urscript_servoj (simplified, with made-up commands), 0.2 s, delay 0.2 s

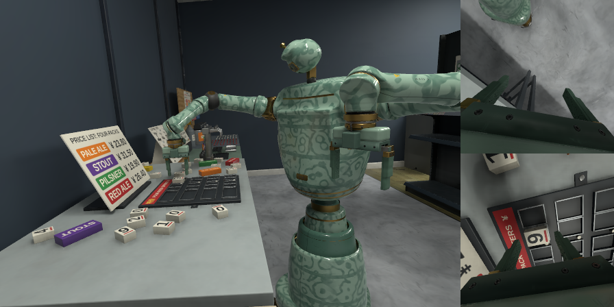R joints -59 132 47 82 131 -79 -9, 552 -369 911, 0 0 -100, -83 56 0, 68. L joints 116 80 -99 119 135 -116 78, 402 387 1002, 0 -1 -100, 0 100 -1, 110. Torso joints 285. Base. Camera 968 714 1188, -54 -83 -18, -83 55 -7
right: servoj([-1.0370, 2.3106, 0.8275, 1.4333, 2.2883, -1.3728, -0.1520])
right: rq_move(98)
left: servoj([2.0217, 1.4035, -1.7197, 2.0766, 2.3565, -2.0322, 1.3534])
left: rq_move(0)
set_torso([0.285])
set_base([0.000, 0.000, 0.0000])

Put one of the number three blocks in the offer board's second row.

right: servoj([-0.8713, 2.0791, 0.7324, 1.6483, 2.2200, -1.4266, -0.0922])
left: servoj([2.0220, 1.4039, -1.7196, 2.0776, 2.3568, -2.0326, 1.3541])
set_base([0.000, 0.000, -0.0002])
